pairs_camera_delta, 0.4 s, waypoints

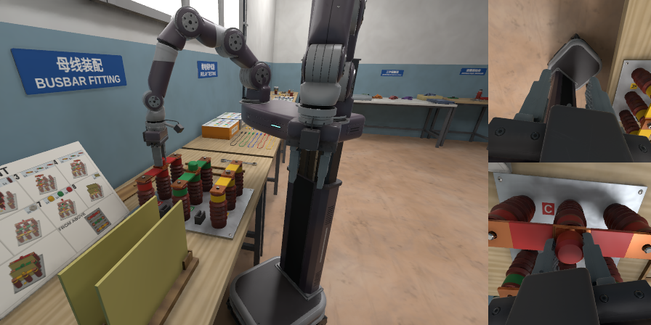R -318 -7 861, -2 92 38, -1 -38 92, 35. L 134 34 486, -3 92 39, -91 -19 38, 47. Base. Camera 1351, 1 -92 -39

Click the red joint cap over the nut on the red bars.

R: position x=+1 y=+4 z=+2 rotation rx=+0.2 ry=+0.1 rz=-0.4 grip=-10 | L: position x=-2 y=+0 z=+0 rotation rx=+0.0 ry=+0.1 rz=-0.2 | base forward=+0 left=+0 turn_left=+0.0
